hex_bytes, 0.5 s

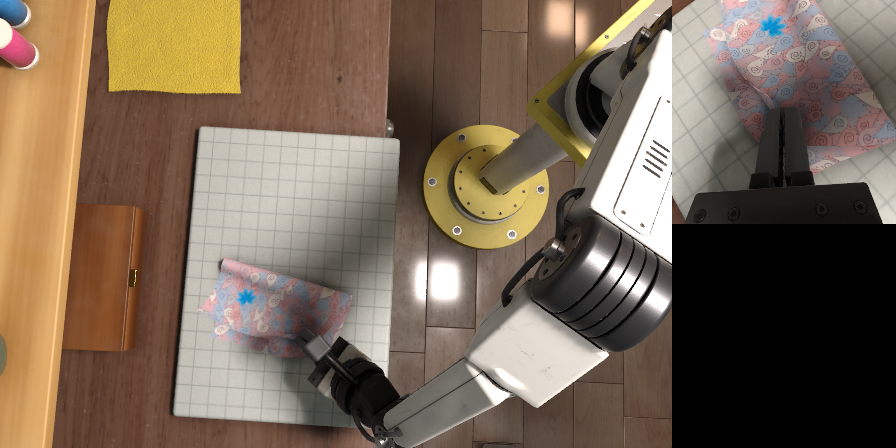R -35 846 -62, -62 64 46, 60 0 80, 2. Camera 896, 1 99 12, 100 -1 0

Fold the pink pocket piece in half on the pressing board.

6E8821794A67807600F4D
